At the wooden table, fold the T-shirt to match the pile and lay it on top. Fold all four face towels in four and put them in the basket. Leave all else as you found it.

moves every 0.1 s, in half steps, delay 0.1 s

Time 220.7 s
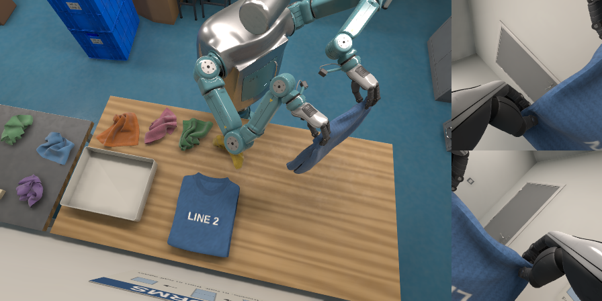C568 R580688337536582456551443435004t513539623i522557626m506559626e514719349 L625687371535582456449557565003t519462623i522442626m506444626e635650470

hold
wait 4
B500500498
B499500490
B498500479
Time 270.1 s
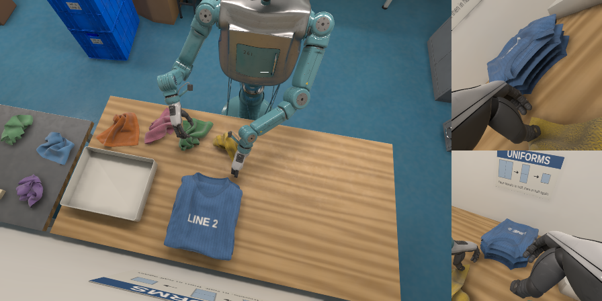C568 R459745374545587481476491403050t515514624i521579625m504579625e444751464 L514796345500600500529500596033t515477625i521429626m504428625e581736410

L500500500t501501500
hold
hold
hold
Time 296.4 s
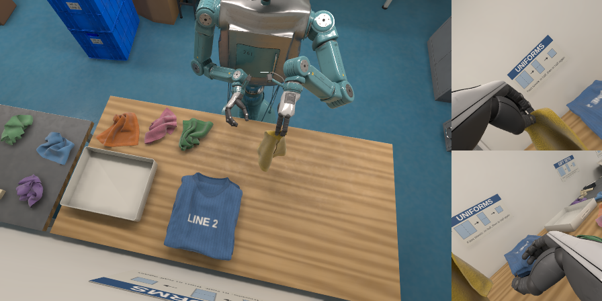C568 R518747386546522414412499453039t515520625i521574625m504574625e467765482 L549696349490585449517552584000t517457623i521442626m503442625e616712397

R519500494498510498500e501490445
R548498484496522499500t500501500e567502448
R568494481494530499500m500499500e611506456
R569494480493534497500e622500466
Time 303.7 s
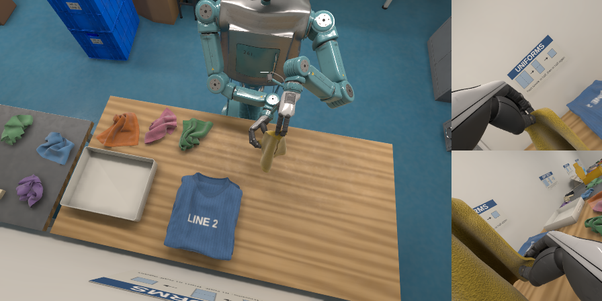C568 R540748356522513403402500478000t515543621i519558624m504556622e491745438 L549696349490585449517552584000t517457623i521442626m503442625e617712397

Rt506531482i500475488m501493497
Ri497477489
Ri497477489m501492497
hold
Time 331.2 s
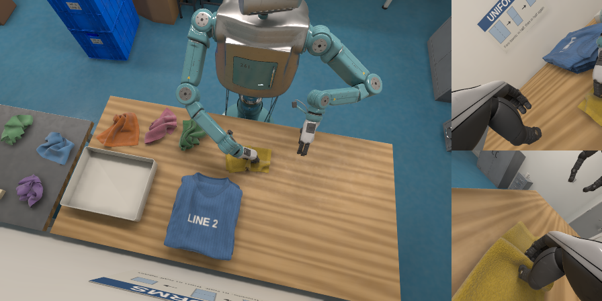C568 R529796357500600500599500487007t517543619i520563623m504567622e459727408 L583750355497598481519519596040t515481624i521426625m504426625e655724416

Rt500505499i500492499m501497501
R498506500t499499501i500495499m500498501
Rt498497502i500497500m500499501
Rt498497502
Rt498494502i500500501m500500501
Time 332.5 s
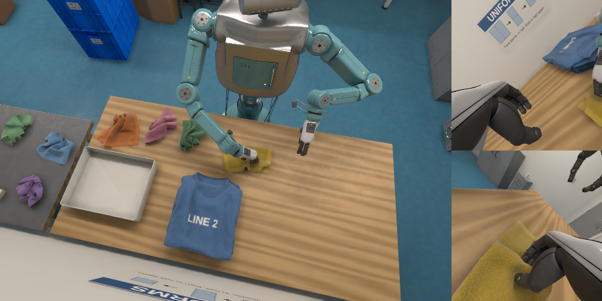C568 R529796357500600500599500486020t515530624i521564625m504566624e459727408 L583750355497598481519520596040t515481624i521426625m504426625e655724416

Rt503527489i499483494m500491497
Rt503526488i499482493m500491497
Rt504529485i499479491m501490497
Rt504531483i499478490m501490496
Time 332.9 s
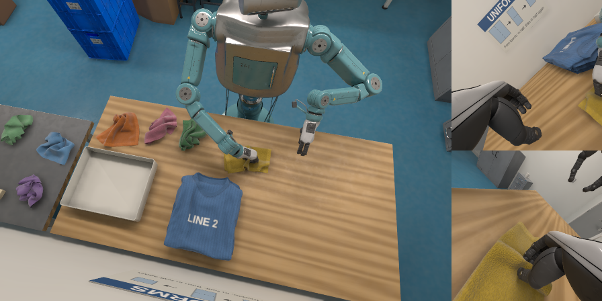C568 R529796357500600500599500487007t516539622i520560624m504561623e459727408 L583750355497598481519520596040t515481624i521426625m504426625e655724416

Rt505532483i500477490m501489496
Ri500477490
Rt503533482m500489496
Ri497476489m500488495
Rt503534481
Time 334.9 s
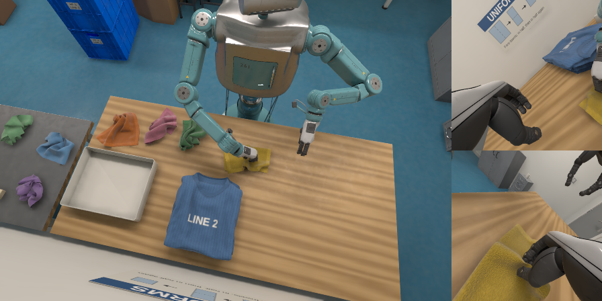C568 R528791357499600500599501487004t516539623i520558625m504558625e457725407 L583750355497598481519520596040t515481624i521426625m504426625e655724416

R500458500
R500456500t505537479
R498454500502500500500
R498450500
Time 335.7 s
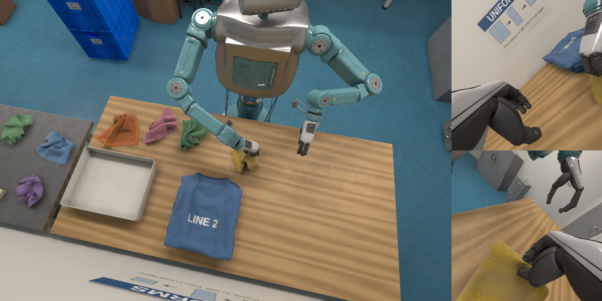C568 R528771357500600500599500487004t516539623i520558625m504558625e451715405 L583750355497598481519519596040t515481624i521426625m504426625e655724416

R496450501500504500500
R496456501500510498500
R492462500499522496500
R487464498499530496500
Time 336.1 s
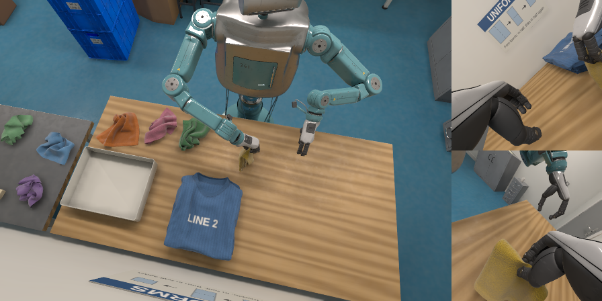C568 R527760357500600500599500484004t516539623i520558625m504558625e448710404 L583750355497598481519520596040t515481624i521426625m504426625e655724416

R485468499497532496500
R485468499497532495500m501487494e468476512
R483470497497532495500
R479472496499532496500
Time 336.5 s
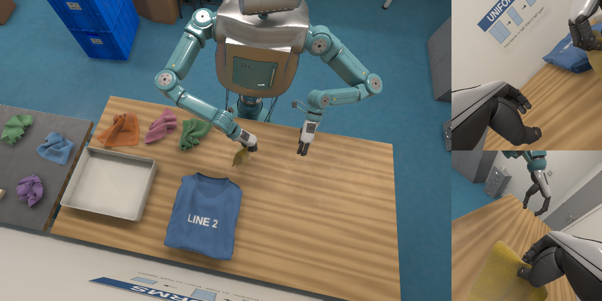C568 R524753357503600498592496462004t515539623i520557625m504558625e441706407 L583750355497598481519520596040t515481624i521426625m504426625e655724416

R477478496499532496500m500486493
R477480496497530496500i499474487
R479482496497526496500
R481488498497522496500
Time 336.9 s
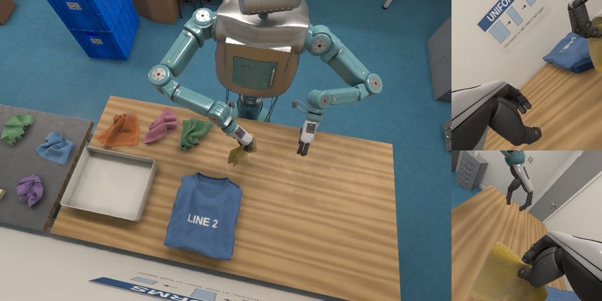C568 R520748356505600495581493442004t514539623i520557625m504559625e436703410 L583750355497598481519519596040t515481624i521426625m504426625e655724416

R487492498500516498500t507538479
R491496498500510498500
hold
R498500500500502500500
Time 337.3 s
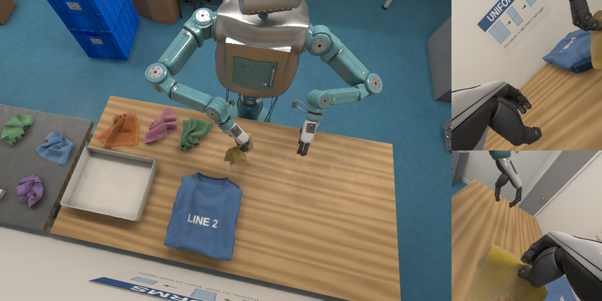C568 R517746356507600493573491432003t513539623i522556625m504559625e433703411 L583750355497598481519519596040t515481624i521426625m504426625e655724416

hold
Rm500485493
hold
Ri498474487
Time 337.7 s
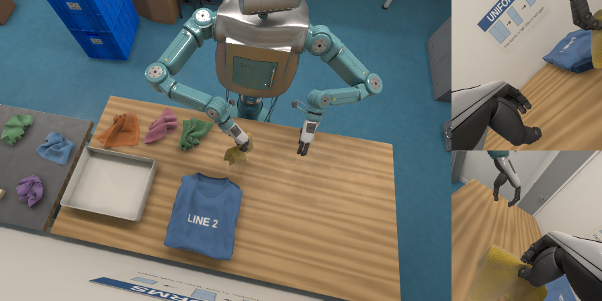C568 R517746356507600493572490431003t513539623i522556625m504559625e433703412 L583750355497598481519520596040t515481624i521426625m504426625e655724416

hold
hold
Rt508538479i499474486
hold
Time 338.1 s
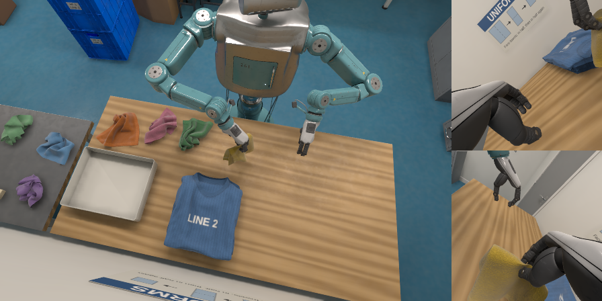C568 R517746356507600493572491431003t512539623i520556625m503559625e433703412 L583750355497598481519520596040t515481624i521426625m504426625e655724416

Rm502485493
Ri499473486
Rm502484492
hold
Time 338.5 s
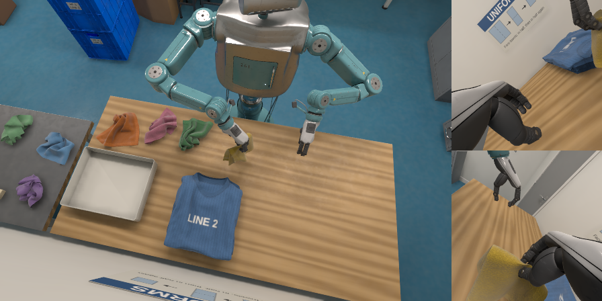C568 R517746356507600493572491431003t512539623i521556625m503559626e433703412 L583750355497598481519520596040t515481624i521426625m504426625e655724416

Rt508539478
hold
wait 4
B501496500
B503489500
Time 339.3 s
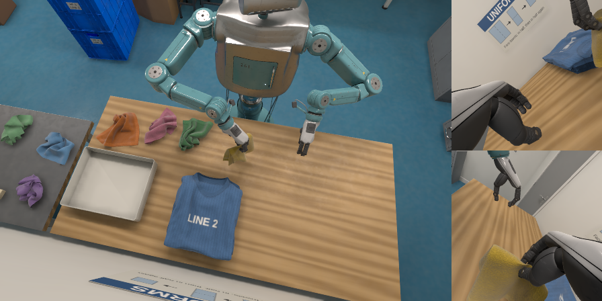C568 R517746356507600493572491431003t512539623i520556625m503559626e433703412 L583750355497598481519520596040t515481624i521426625m504426625e655724416

B505479500
B508470500
B510462500
B511454500
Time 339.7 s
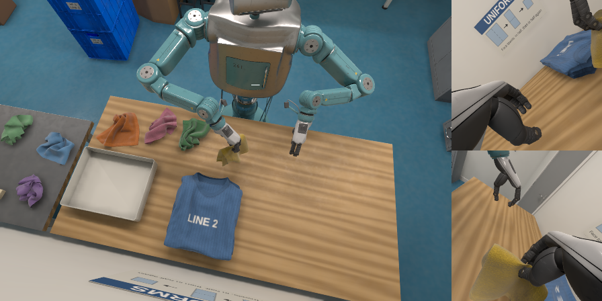C568 R506746355507600493572491431003t512539623i520556625m503559626e424703411 L572750355496598481519520596040t515481624i521426625m504426625e647724416

B513447500
B515442500
B516439500
B516436500
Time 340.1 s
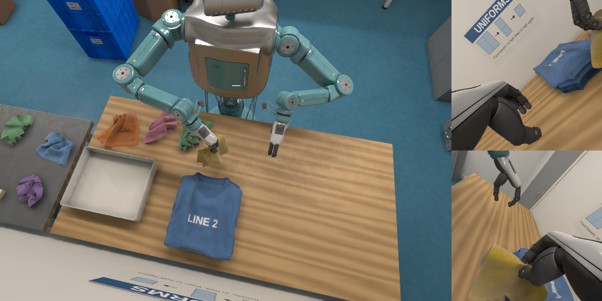C568 R481746354507600493572491431003t512539623i520556625m503559626e401703410 L548750353497598481519520596040t515481624i521426625m504426625e624724415

B516435500
B516435500
B516436500
B516438500
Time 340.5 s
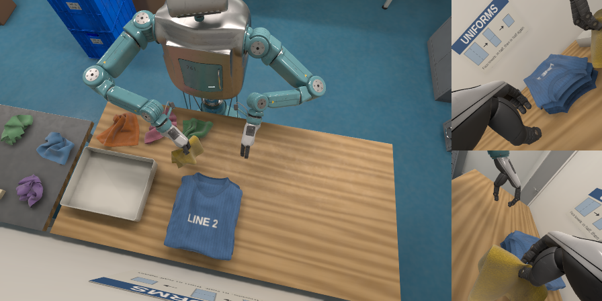C568 R452746352507600493572491431003t512539623i520556625m503559626e372703408 L518750352497598481519520596040t515481624i521426625m504426625e594724413

B515443500
B513448501
B511454501
B510462500
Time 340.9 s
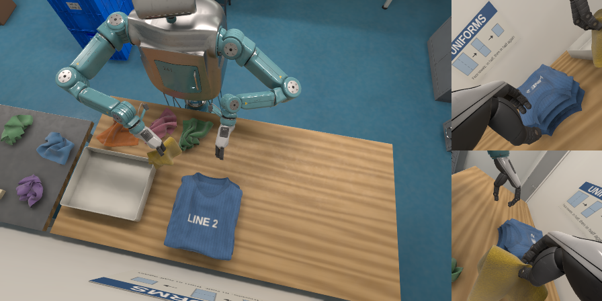C568 R427746351507600493572490432003t512539623i520556625m503559626e346703407 L493750351497598481519519596040t515481624i521426625m504426625e568724412

B508470499
B506479500
B503488500
hold
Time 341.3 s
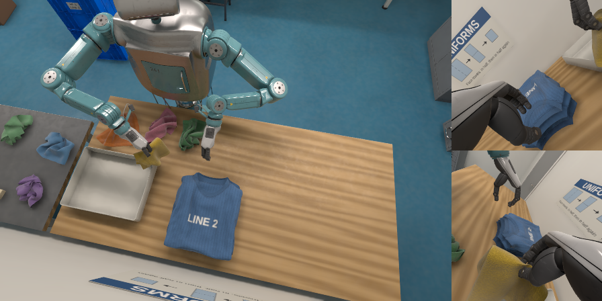C568 R414746350507600493572490432003t512539623i520556625m503559626e331703406 L480750350497598481519519596040t515481624i521426625m504426625e554724411

hold
hold
hold
hold
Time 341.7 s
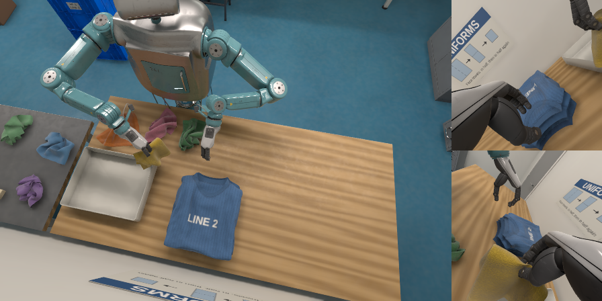C568 R414746350507600493572491431003t512539623i520556625m503559626e330703406 L481750350497598481519520596040t515481624i521426625m504426625e553724411

hold
hold
hold
hold
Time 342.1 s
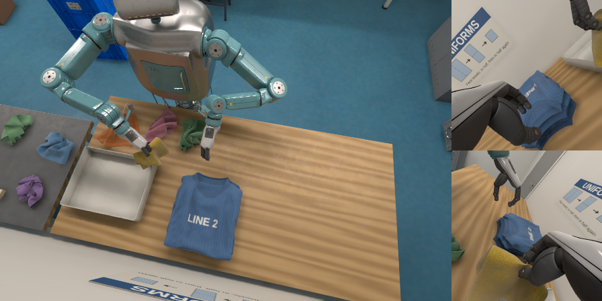C568 R414746350507600493572491431003t512539623i520556625m503559626e330703406 L480750350497598481519519596040t515481624i521426625m504426625e553724411

hold
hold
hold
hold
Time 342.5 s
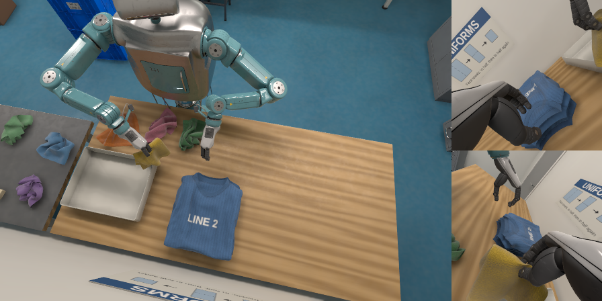C568 R414746350507600493572491431003t512539623i520556625m503559626e330703406 L480750350497598481519519596040t515481624i521426625m504426625e553724411

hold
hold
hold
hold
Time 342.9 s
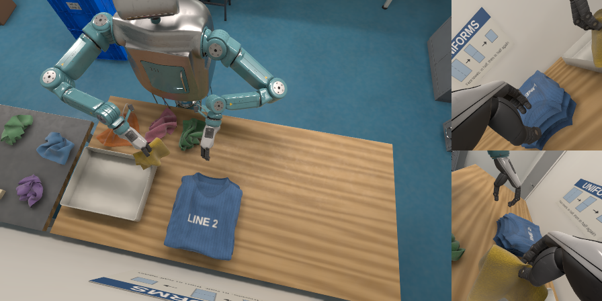C568 R414746350507600493572491431003t512539623i520556625m503559626e330703406 L480750350497598481519519596040t515481624i521426625m504426625e553724411

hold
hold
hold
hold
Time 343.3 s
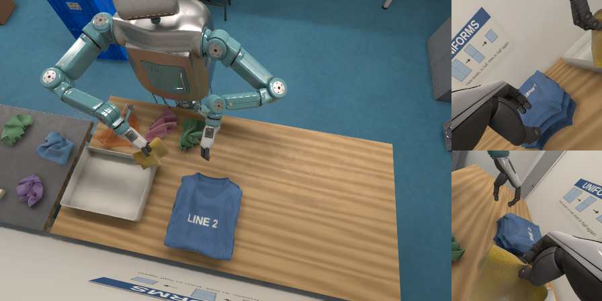C568 R414746350507600493572491431003t512539623i520556625m503559626e330703406 L480750350497598481519519596040t515481624i521426625m504426625e553724411

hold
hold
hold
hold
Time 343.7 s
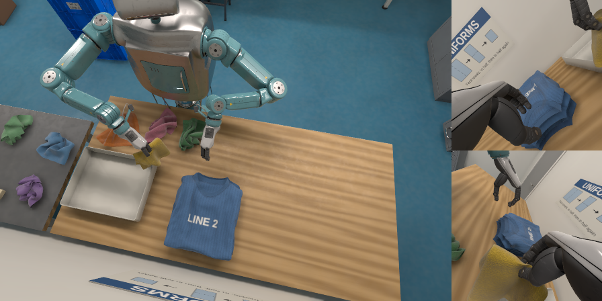C568 R414746350507600493572491431003t512539623i520556625m503559626e330703406 L480750350497598481519519596040t515481624i521426625m504426625e553724411

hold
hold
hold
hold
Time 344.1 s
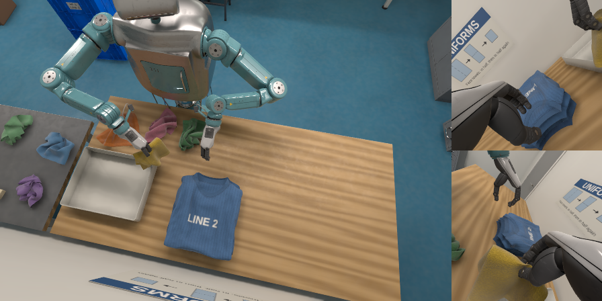C568 R414746350507600493572491431003t512539623i520556625m503559626e330703406 L480750350497598481519519596040t515481624i521426625m504426625e553724411

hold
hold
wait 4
R493504495500494498500
R484508489497488495500
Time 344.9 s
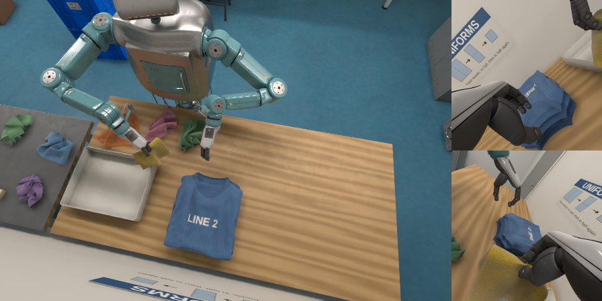C568 R414746350507600493572491431003t512539623i520556625m503559626e330703406 L480750350497598481519520596040t515481624i521426625m504426625e553724411

R471512479496482491500
R464516474493476487500
R464518472493472485500
R462518471493472487500
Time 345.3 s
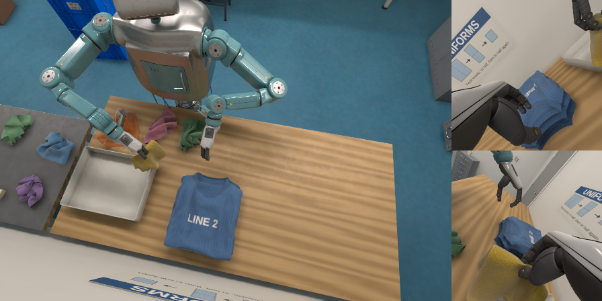C568 R409748346514599492580484442003t513540623i520556625m502559626e327705409 L480750350497598481519520596040t515481624i521426625m504426625e553724411

R462518471491474487500
R462518471491474487500
R462520471493472487500i499472485
R464518471493472487500
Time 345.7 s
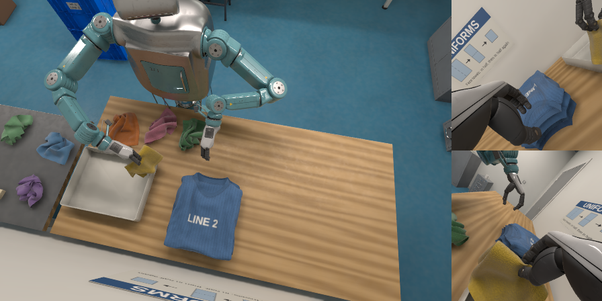C568 R401752340525596491587473459003t513540623i520557626m502559626e327712411 L480750350497598481519520596040t515481624i521426625m504426625e553724411

R468516474493476487500t507538478
R471514479494478489500
R478512484495484493500
R486508489495488497500
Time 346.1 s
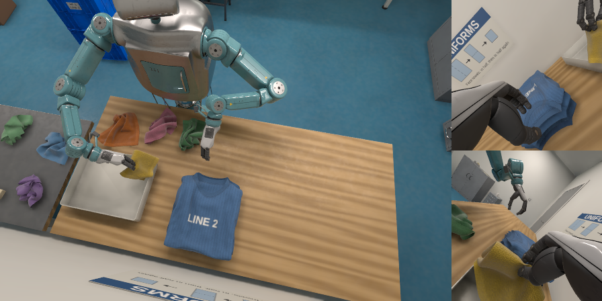C568 R395755335536593492590463477002t514540623i521557626m502558626e334717408 L480750350497598481519519596040t515481624i521426625m504426625e553724411

R493504493498494498500
hold
hold
hold
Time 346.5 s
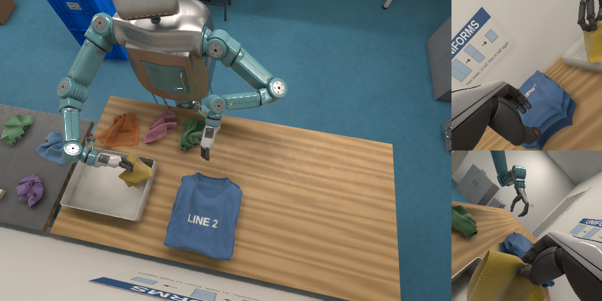C568 R393756333538592493590461482002t515540623i521557626m502558626e337718406 L480750350497598481519520596040t515481624i521426625m504426625e553724411

hold
hold
R500504500e504512499 L500504500e498510500
R502518500500498500500e516550501 L500518500e493536504
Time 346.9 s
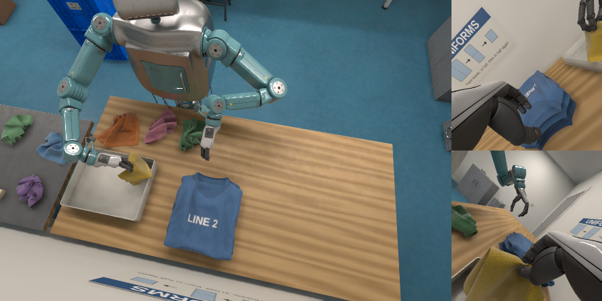C568 R393756333538592492590461482002t515540623i521557626m502558626e337718406 L480750350497598481519520596040t515481624i521426625m504426625e553724411

R502538500e525586501 L500536498e489562504
R500550498e525598501 L500548498e487576505
R498546498e520592500 L500546498e486576503
R498534500e520574500 L500534500e471588508
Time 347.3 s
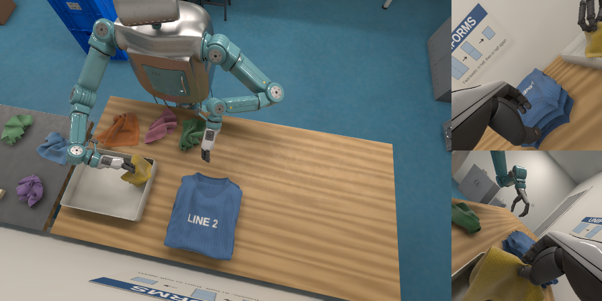C568 R393763333538592493590461483002t515540623i521557626m502558626e341732406 L480757350496598481519519596040t515481624i521426625m504426625e551735412

Re520548500 L500516500e456588517
Le468552512
hold
hold
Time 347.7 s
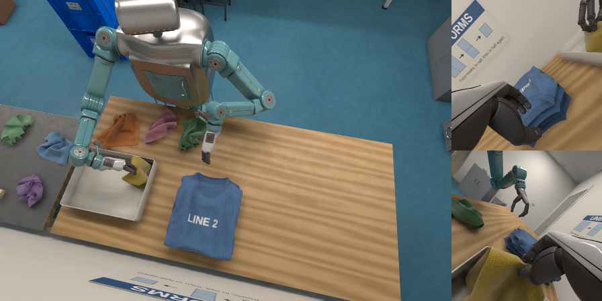C568 R393767333538592493590461483002t515540623i521557626m502558626e345743406 L480761349496598481519519596040t515481624i521426625m504426625e544751414

hold
hold
hold
hold
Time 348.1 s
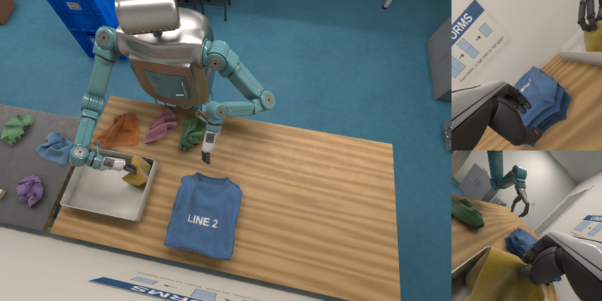C568 R393767333538592493590461483002t515540623i521557626m502558626e345743406 L480761349497598481519519596040t515481624i521426625m504426625e544751414

hold
hold
hold
R500502502
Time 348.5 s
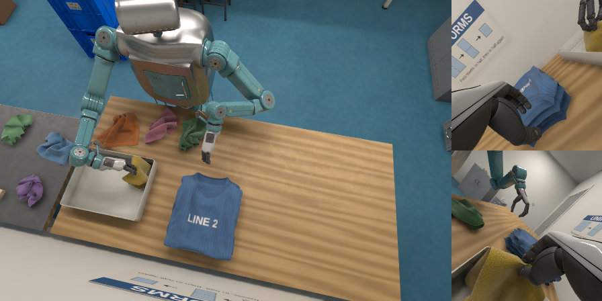C568 R393767333538592493590461483002t515540623i521557626m502558626e345743406 L480761349497598481519519596040t515481624i521426625m504426625e544751414

R498506502500500498500
R496510501
R494512501500500498500
R496512501499500496500
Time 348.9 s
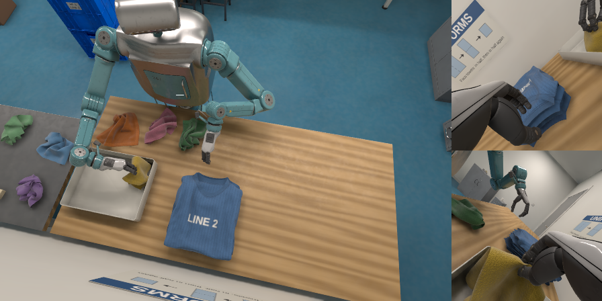C568 R392768333539592493590460482002t515540623i521557626m502558626e345744407 L480761349497598481519520596040t515481624i521426625m504426625e544751414

R496512501
R496512501500500498500
R494510501500500498500
R494510501
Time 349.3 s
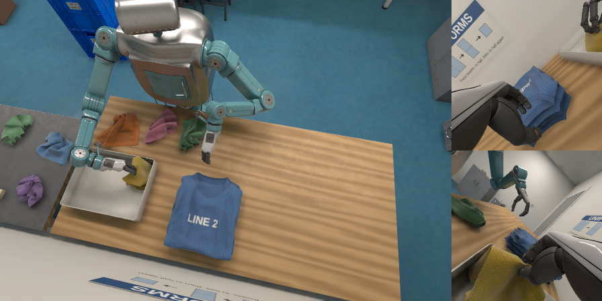C568 R392771333541591492589459482002t515540623i521557626m502558626e345745407 L480761349497598481519520596040t515481624i521426625m504426625e544751414

R494512501500500498500
R494512501
R494510501497500496500
R495510503
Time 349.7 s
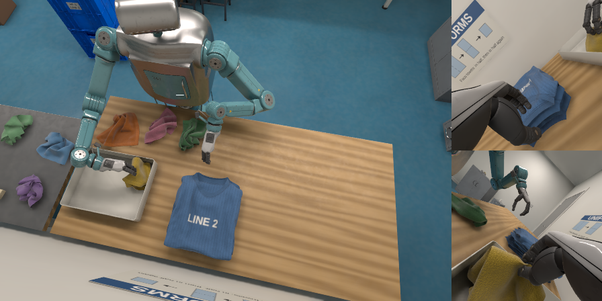C568 R390773333542591492589457482002t515540623i521557626m502558626e345745408 L480761349497598481519520596040t515481624i521426625m504426625e544751414

R495512503500500498500
R494510501500500498500
R494510501499500496500
R494510501
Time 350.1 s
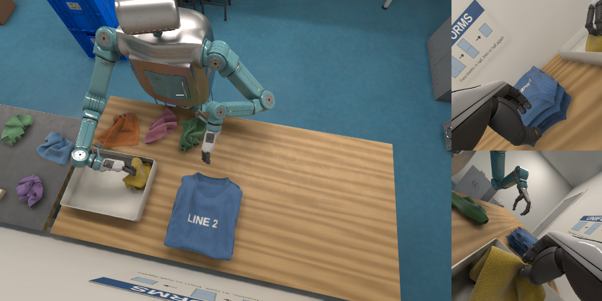C568 R389775334543590491588456483002t515540623i521557626m502558626e344746409 L480761349497598481519519596040t515481624i521426625m504426625e544751414

R494510501500500498500
R494510501500500498500
R494512501500500498500
R494510501500500498500
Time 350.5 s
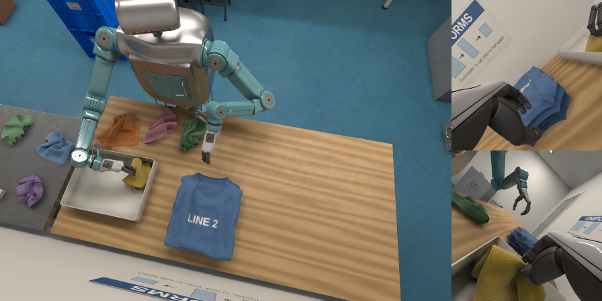C568 R388778334545589491587454483002t515541623i521557626m502558626e345747409 L480761349497598481519520596040t515481624i521426625m504426625e544751414

R494510501500500498500
R492510502500500498500
R492510502
R492508502500500498500
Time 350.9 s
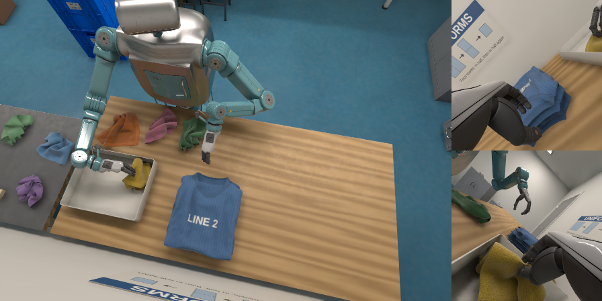C568 R387780334546588490586453483002t515541623i521557626m502558626e345747410 L480761349497598481519520596040t515481624i521426625m504426625e544751414

R492508502
R492510502
R492510502
R492508502
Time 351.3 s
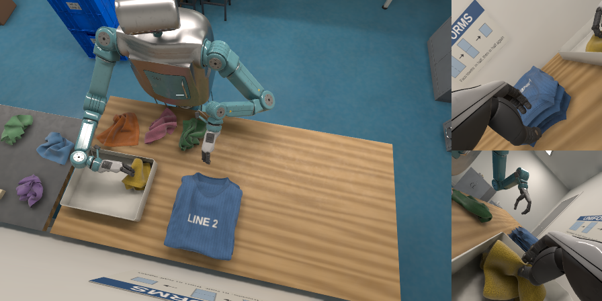C568 R385782335547588490586452483002t515541623i521557626m502558626e345748410 L480761349497598481519520596040t515481624i521426625m504426625e544751414

R492508502
R492508502
R492508502
R492508502
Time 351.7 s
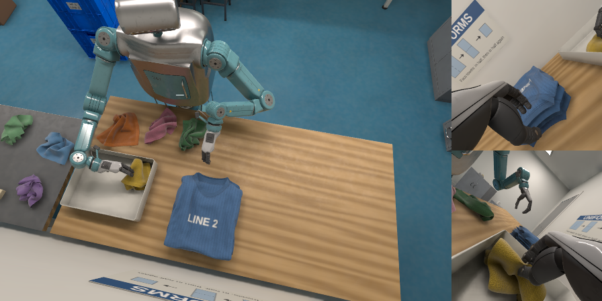C568 R383783335547588490586452483002t515541623i521557626m502558626e344748410 L480761349497598481519520596040t515481624i521426625m504426625e544751414

R492508502
R492508502
R492508502
R492508502
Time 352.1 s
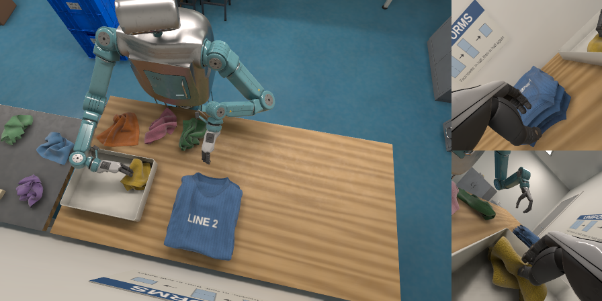C568 R382785335547588490586452483002t515541623i521557626m502558626e344747410 L480761349497598481519519596040t515481624i521426625m504426625e544751414

R490508502
R490508502
R490508502
R492508502
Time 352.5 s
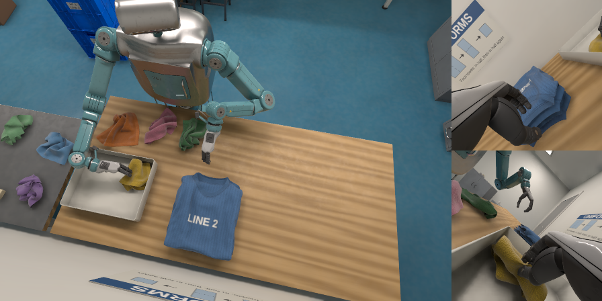C568 R380787336547588490586452483002t515541623i521557626m502558626e344747410 L480761349497598481519520596040t515481624i521426625m504426625e544751414

R492506502
R492506502
R490508502
R490508502
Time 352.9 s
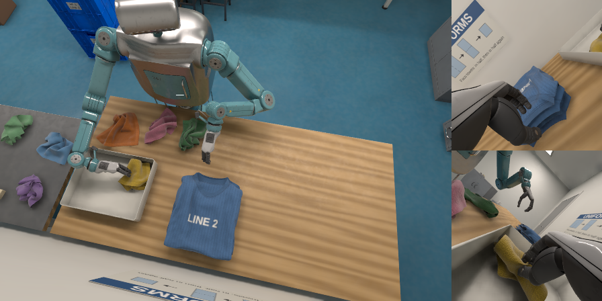C568 R378788336547588490586452483002t515541623i521557626m502558626e344747410 L480761349497598481519520596040t515481624i521426625m504426625e544751414

R491506504
R491506504
R490508502
R492506500
